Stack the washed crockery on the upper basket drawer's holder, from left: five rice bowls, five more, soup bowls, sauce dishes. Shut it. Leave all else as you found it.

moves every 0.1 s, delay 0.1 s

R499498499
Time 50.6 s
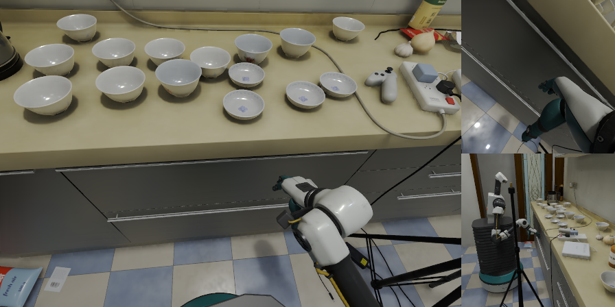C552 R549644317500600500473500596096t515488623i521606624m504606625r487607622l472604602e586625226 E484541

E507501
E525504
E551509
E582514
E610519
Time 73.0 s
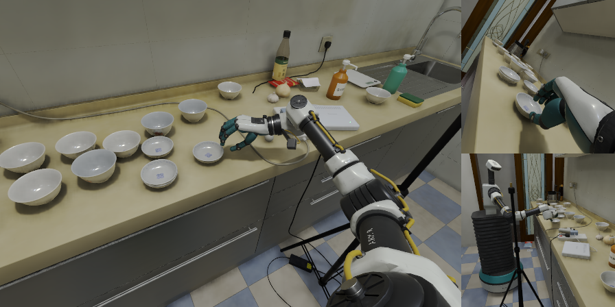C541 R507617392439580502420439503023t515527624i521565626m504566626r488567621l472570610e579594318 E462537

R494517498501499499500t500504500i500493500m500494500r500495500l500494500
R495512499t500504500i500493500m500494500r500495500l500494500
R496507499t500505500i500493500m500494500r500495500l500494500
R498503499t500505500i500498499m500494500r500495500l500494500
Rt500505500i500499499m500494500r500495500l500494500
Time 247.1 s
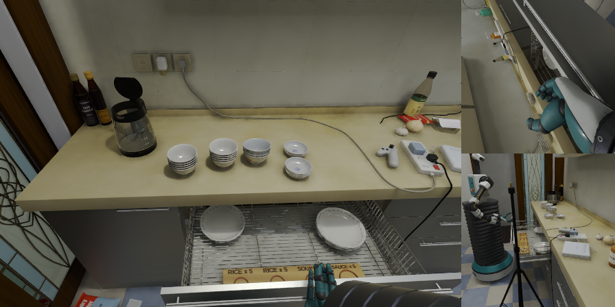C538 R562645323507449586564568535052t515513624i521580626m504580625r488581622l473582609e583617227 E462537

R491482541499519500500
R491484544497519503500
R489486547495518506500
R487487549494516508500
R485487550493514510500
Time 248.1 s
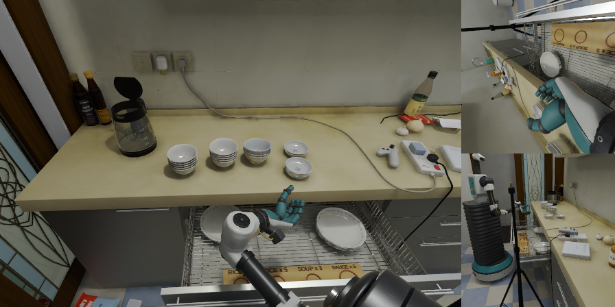C538 R551631371560478577551585484052t515513624i521580626m504580625r488581622l473582609e546637282 E462537

R475480546489502516500
R474478543489501516500
R473477540489499516500
R471478536489497515500
R470479531489494515500
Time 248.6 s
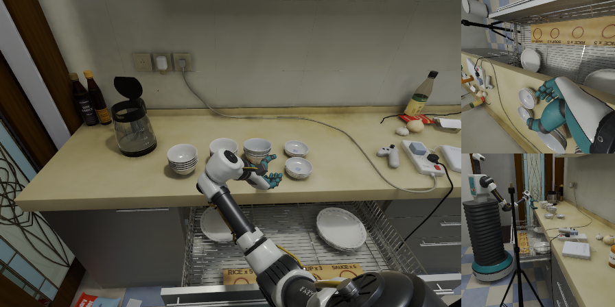C538 R538622395564512576525590465052t515513624i521580626m504580625r488581622l473582609e528625308 E462537

R468480527489493515500
R466481524489492514500
R465483522489490513500
R463485518490489513500
R461487514491488512500
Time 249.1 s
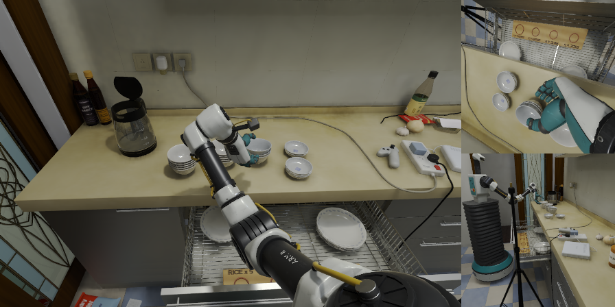C538 R520615409546542578509586449052t515513624i521580626m504580625r488581622l473582609e515608322 E462537

R459490511491487511500
R456492508491486511500
R455495505492485510500
R453498502493485510500
R451502498493484509500
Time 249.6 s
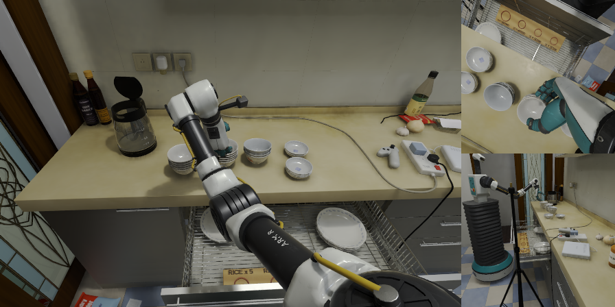C538 R500612414520559578507579439052t515513624i521580626m504580625r488581622l473582609e506598326 E462537

R452505494493484508500
R452510491494484507500
R453513489495485507500
R461515490496488505500
R470514492497491503500
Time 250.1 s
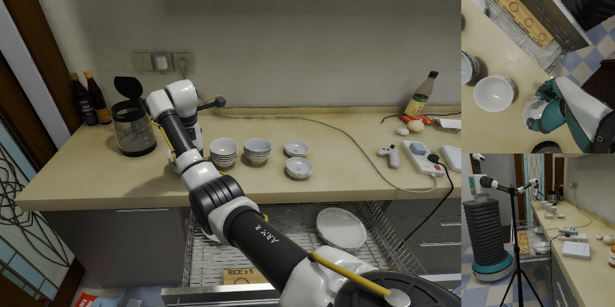C538 R473618411490569572514572433052t515513624i521580626m504580625r488581622l473582609e497592325 E462537

R481510495498495502500
R492504497499498501500
R498500498500499500500
hold
hold
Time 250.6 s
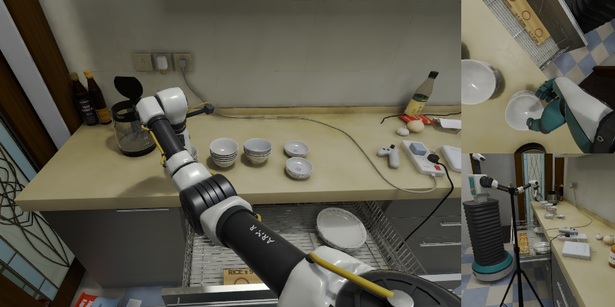C538 R464623409482571568518571431052t515513624i521580626m504580625r488581622l473582609e494590323 E462537

hold
hold
R501498497
R501498496
hold
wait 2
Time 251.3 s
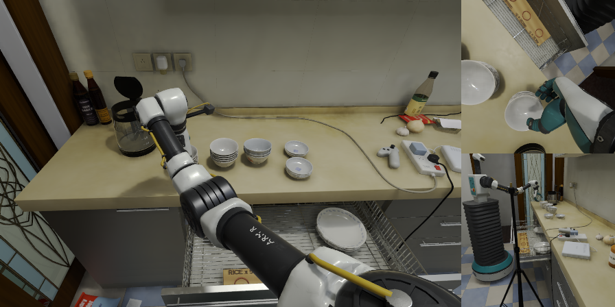C538 R464623409482571568518571432052t515513624i521580626m504580625r488581622l473582609e494591323 E462537

R499516498
R499534498
R500541498
R500534499
R500525498
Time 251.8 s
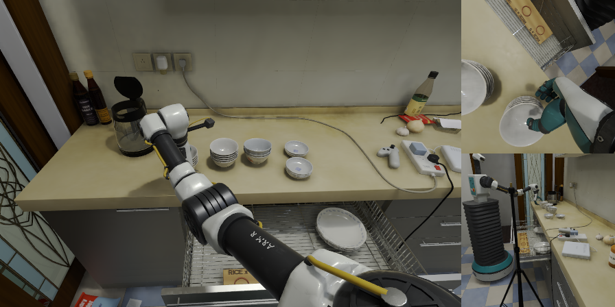C538 R464638409482571568518571432052t515513624i521580626m504580625r488581622l473582609e495595321 E462537

R500517498
R499511502
R498508507
R498503506
hold
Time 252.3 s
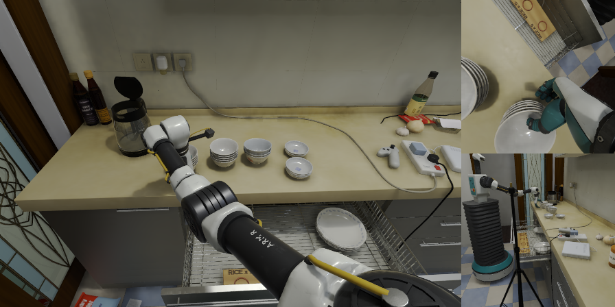C538 R463645411482571568518571432052t515513624i521580626m504580625r488581622l473582609e494592323 E462537

hold
hold
hold
R501499498t500505500i500495500m500495500r500495500l500493500
hold
R501499498i500495500r500495500l500493500
